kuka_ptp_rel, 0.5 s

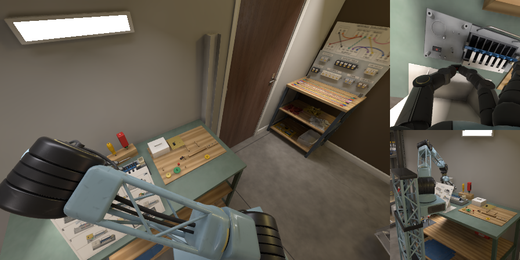R joints -71 53 -28 82 22 52 96, 538 605 147, 5 -8 -100, 53 -84 9, 4, tips 0 -9 174, 30 125 156, 0 19 181, -30 127 155. Torso joints 632. Base. Camera 20 184 928, 71 -17 -69, -24 -97 0

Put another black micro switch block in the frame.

PTP_REL {A1 -1.95, A2 5.57, A3 -1.63, A4 -4.34, A5 3.65, A6 0.87, A7 9.87}
GRIP(0.0)
